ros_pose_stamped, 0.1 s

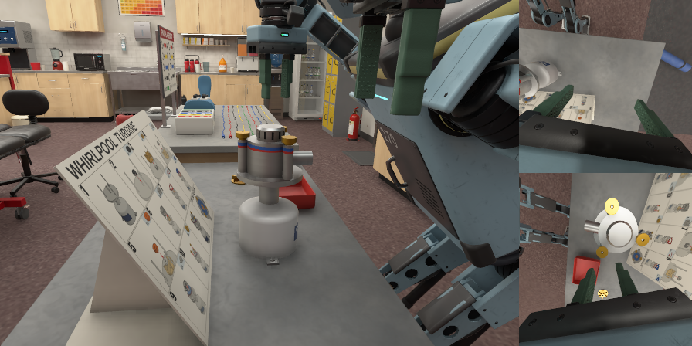R 390 51 313, 0 0 -100, 83 55 0, 37. L 294 418 348, 0 0 -100, 0 100 0, 110. Base. Camera 398 741 375, 3 -95 -32, -100 -4 1
right_pose: {position: {x: 0.3898, y: 0.0511, z: 0.3130}, orientation: {x: -0.474, y: -0.881, z: -0.001, w: 0.001}}
right_gripper: {position: 0.0367}
left_pose: {position: {x: 0.2941, y: 0.4176, z: 0.3477}, orientation: {x: -0.001, y: 1.000, z: 0.000, w: 0.000}}
left_gripper: {position: 0.1100}
base: {forward: 0.0000, left: 0.0000, turn_left: 0.000}

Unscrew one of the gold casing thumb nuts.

right_pose: {position: {x: 0.3797, y: 0.0600, z: 0.2990}, orientation: {x: -0.581, y: -0.814, z: -0.001, w: 0.001}}
left_pose: {position: {x: 0.2946, y: 0.4174, z: 0.3476}, orientation: {x: 0.000, y: 1.000, z: 0.000, w: 0.000}}
base: {forward: -0.0002, left: -0.0003, turn_left: 0.000}
